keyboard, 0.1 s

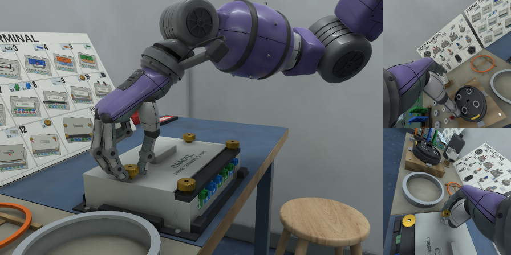R -88 173 443, 1 100 0, -87 0 -48, 15, tips 15 31 124, 24 60 126, 7 62 125, -10 43 56. L -211 -10 151, 0 100 0, 91 0 -42, 96, tips 15 12 123, 21 -106 124, 4 -106 125, -13 -107 122. Base. Camera 245, 0 25 97, 100 1 0

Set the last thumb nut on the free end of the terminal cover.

R> e12 x15
